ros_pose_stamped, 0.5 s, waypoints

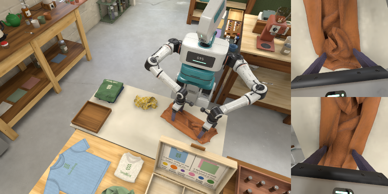R 447 -36 817, 0 0 -100, 96 -27 0, 105. L 511 186 819, -2 -9 -100, -96 27 0, 110. Base. Camera 1304 68 2018, -59 -26 -76, -40 91 0
right_pose: {position: {x: 0.4474, y: -0.0362, z: 0.8173}, orientation: {x: -0.797, y: -0.605, z: 0.000, w: 0.000}}
right_gripper: {position: 0.1053}
left_pose: {position: {x: 0.5109, y: 0.1855, z: 0.8188}, orientation: {x: 0.604, y: -0.795, z: 0.030, w: 0.035}}
left_gripper: {position: 0.1101}
base: {forward: 0.0000, left: 0.0000, turn_left: 0.000}

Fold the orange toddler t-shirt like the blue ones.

right_pose: {position: {x: 0.4133, y: -0.0382, z: 0.8162}, orientation: {x: -0.867, y: -0.498, z: 0.000, w: 0.000}}
left_pose: {position: {x: 0.5328, y: 0.1633, z: 0.8178}, orientation: {x: 0.497, y: -0.867, z: 0.022, w: 0.038}}
base: {forward: -0.0002, left: 0.0000, turn_left: 0.000}
